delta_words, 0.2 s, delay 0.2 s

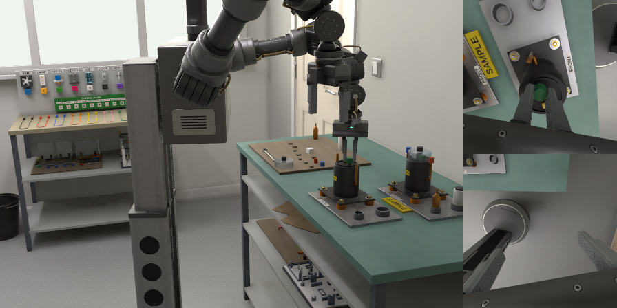R 228 274 1290, 0 100 0, 47 0 -88, 110. L 368 503 1666, 0 100 0, -97 0 24, 18. Base. Camera 666, -1 28 96, 100 3 0

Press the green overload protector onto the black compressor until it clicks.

R right 0 L down 11 tipaway 0 close 9 B500500500
